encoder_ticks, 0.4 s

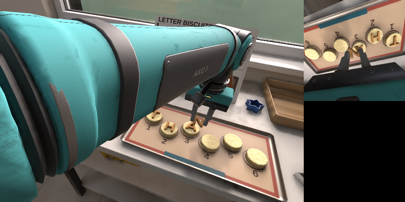R joints 22 -3 104 1 79 -16, 580 -209 88, 0 1 -100, 10 99 1, 29. Camera 204 -164 448, 73 21 -65, 32 -95 4
2299,2011,3237,2054,2945,1861,29

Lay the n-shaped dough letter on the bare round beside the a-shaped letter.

2359,2025,3266,2051,2899,1775,26
